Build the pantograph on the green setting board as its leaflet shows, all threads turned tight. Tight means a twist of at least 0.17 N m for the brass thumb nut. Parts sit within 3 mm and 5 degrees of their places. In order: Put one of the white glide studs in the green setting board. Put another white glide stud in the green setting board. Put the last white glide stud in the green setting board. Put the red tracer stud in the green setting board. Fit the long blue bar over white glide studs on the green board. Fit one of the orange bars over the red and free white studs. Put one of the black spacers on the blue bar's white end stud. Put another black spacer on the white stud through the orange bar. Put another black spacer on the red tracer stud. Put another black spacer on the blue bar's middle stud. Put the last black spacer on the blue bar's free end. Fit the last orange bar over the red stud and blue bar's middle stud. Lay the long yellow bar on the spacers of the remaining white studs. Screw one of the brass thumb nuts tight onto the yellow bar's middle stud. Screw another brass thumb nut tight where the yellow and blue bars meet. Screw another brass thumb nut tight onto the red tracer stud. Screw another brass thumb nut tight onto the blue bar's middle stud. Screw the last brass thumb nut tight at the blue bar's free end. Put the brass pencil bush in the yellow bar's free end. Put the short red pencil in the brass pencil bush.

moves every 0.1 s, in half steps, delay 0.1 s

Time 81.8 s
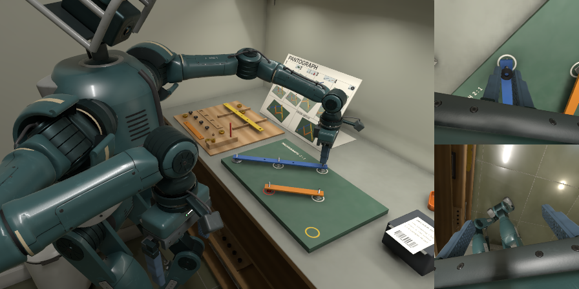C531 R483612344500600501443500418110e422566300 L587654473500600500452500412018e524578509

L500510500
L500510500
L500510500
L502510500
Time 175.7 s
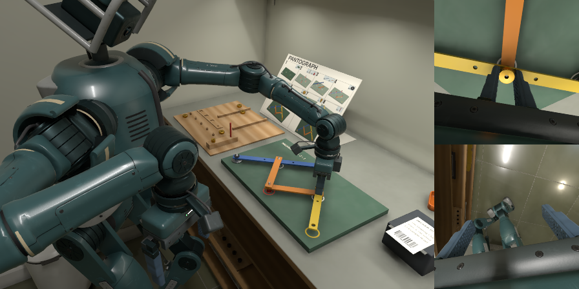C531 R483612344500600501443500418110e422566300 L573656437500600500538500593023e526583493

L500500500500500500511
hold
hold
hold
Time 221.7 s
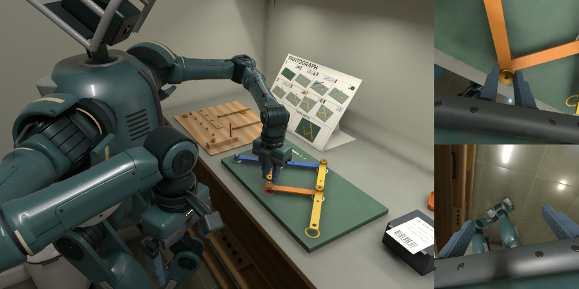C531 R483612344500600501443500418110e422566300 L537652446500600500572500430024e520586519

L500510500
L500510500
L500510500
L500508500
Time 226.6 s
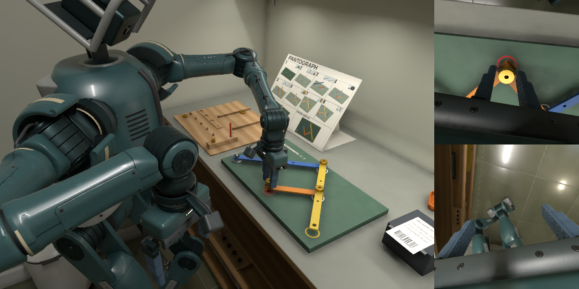C531 R483612344500600501443500418110e422566300 L537655446500600499456501590034e521579517

L500500500500384500500
L500500500500386500500e500502500
L500500500500386500500
L500498500500386500500
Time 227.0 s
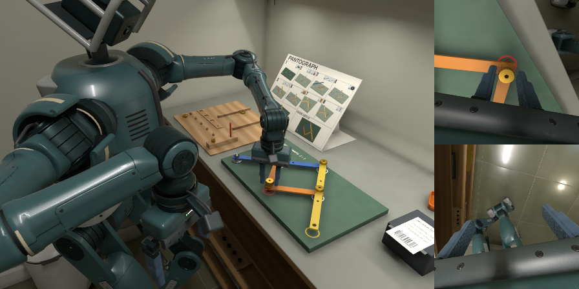C531 R483612344500600501443500418110e422566300 L537655446500600499401500513034e521581518

L500500500500386502500
L500500500500386502500e500502498
L500500500500384500500
L500500500500384500500
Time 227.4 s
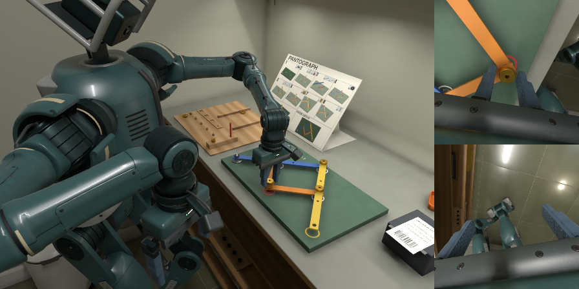C531 R483612344500600501443500418110e422566300 L537655446500600500419500441034e520583518

L500500500500386500500
L500500500500386500500
L500500500500386500500e500502498
L500500500500384500500
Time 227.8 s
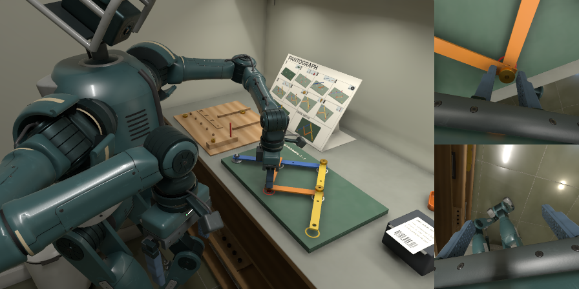C531 R483612344500600501443500418110e422566300 L537655446500600500494500400034e520585518

L500498498500386500500
L500500500500384500500
L500500500500384500500
L500502500500386500500e498508502
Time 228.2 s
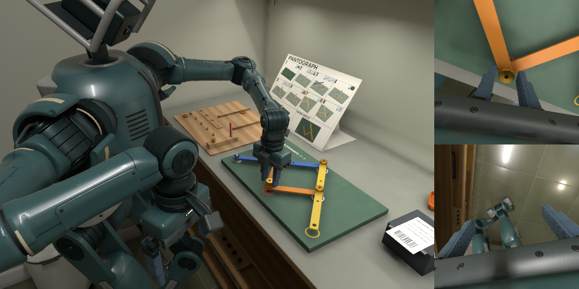C531 R483612344500600501443500418110e422566300 L537655446500600500572500431034e520587518

L500500500500392500466
L500500500500432500500
hold
hold
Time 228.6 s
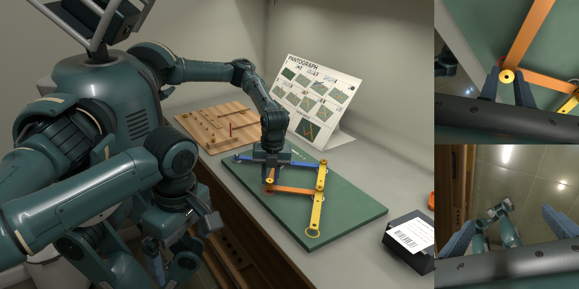C531 R483612344500600501443500418110e422566300 L537655446500600500599500487024e519589519

L500500500500508500500
L500500500500548500500
L500502500500592500500e502490502
L500502500500612500500
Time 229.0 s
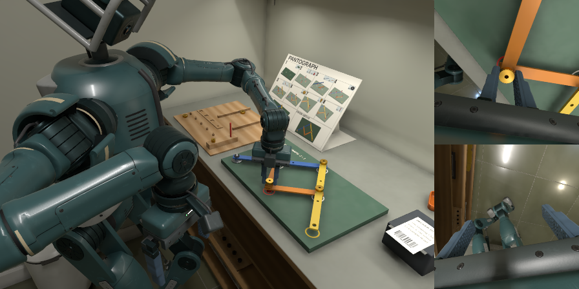C531 R483612344500600501443500418110e422566300 L537655446500600500593500463023e519589519

L500500500500616500500e502488500
L500500500500618500500
L500502500500616500500e502490500
L500502500500616500500
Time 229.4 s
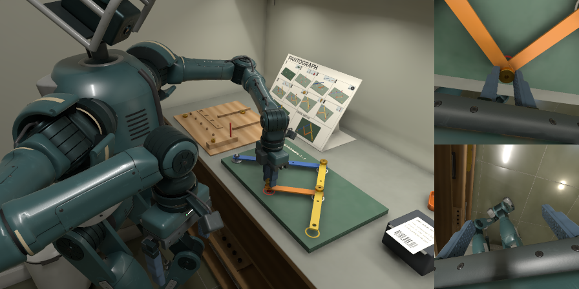C531 R483612344500600501443500418110e422566300 L537655446500600500531500405023e520586519

L500500500500616500500e502488498
L500500500500616500500
L500500500500618500500
L500500500500616500500e502488498
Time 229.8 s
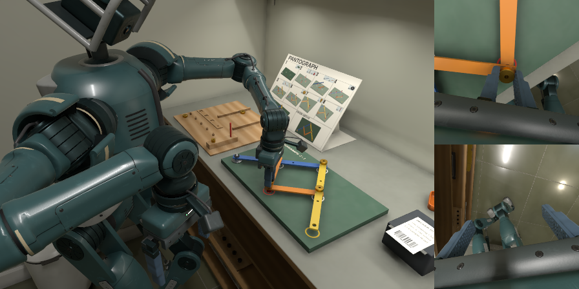C531 R483612344500600501443500418110e422566300 L537655446500600500446499416023e520584518

L500500500500616500500
L500502500500618500500
L500502500500616500500e503490496
L500500500500614500500
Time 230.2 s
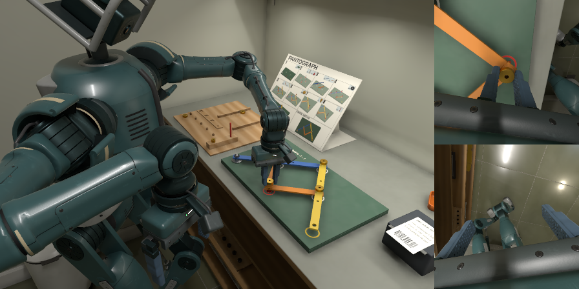C531 R483612344500600501443500418110e422566300 L537655446500600500401500488023e521582518

L500500500500618500500
L500500500500616500500
L500500500498616500500e500492502
L500502500498616500500
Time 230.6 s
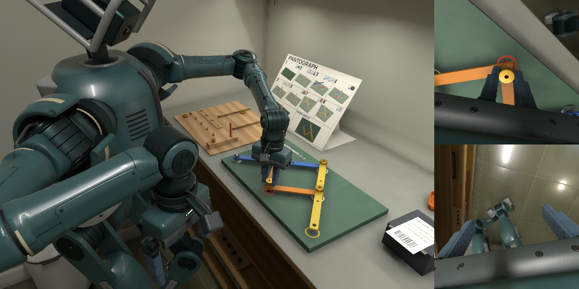C531 R483612344500600501443500418110e422566300 L537655446500600500427500568023e521581517

L500502500500616500500
L500502500500616500500e503488494
L500502500500616500500
L500502500500616500500
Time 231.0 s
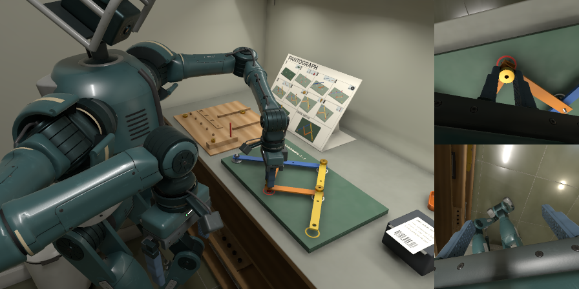C531 R483612344500600501443500418110e422566300 L537655446500600500507500600023e521579517

L500500500500616500500
L500500500500616500500e500496502
L500502500500608500500
L500500500500568500500
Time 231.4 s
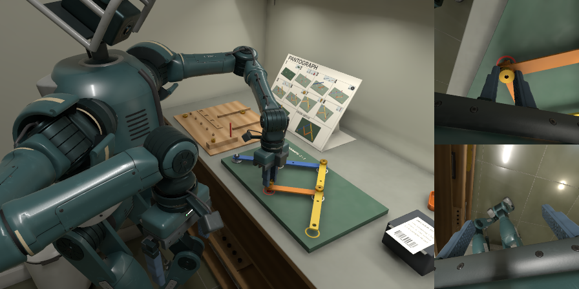C531 R483612344500600501443500418110e422566300 L537655446500600500586500551023e521578517

L500500500500524500500
hold
hold
L500500500500500500510
hold
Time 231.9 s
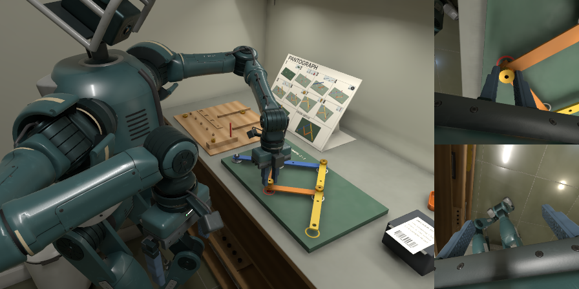C531 R483612344500600501443500418110e422566300 L537655446500600500591500542023e521578517

hold
hold
L500500500500492500500
L500500500500450500500e500498502
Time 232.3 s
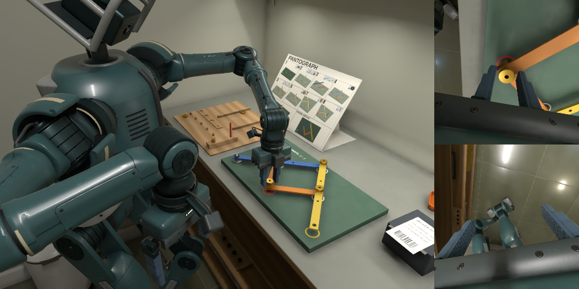C531 R483612344500600501443500418110e422566300 L537655446500600500591500542033e521578517

L500500500500406500500
L500500500500388500500e500500502
L502502502500386500500
L500500500500384500500
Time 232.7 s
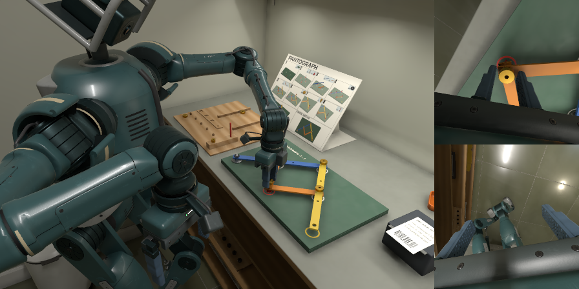C531 R483612344500600501443500418110e422566300 L537655446500600500553500585033e521578517

L500500500500384500500
L500500500500386500500e500500500
L500500500500384500500
L500500500500384500500
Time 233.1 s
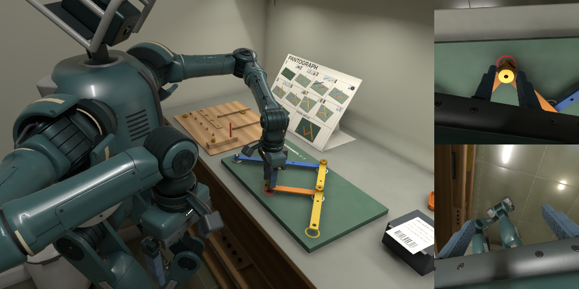C531 R483612344500600500443500418110e422566300 L537655446500600500459500591033e521579517

L500502500500382500500
L500500500500382500500
L500500500500384500500e500502500
L500500500500384500500
